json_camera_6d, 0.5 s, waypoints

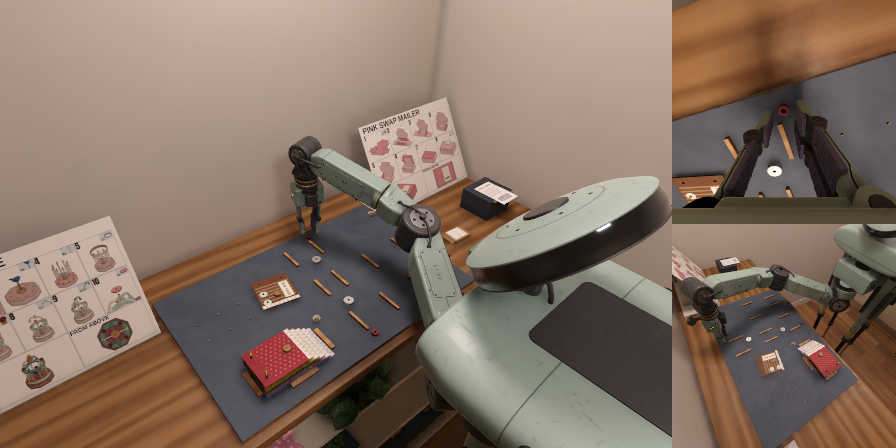R -82 7 1348, 0 81 59, 93 -22 30, 26. Base. Camera 1685, 1 -80 -60
{"arm": {"position": [-0.082, 0.007, 1.348], "rotation": [-0.372, -0.548, 0.749, 0.928, -0.217, 0.301], "gripper": 0.026}, "base": [0.000, 0.000, 0.000]}

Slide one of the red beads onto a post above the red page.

{"arm": {"position": [-0.083, 0.029, 1.365], "rotation": [-0.372, -0.554, 0.745, 0.928, -0.219, 0.301], "gripper": 0.026}, "base": [0.000, 0.000, 0.000]}
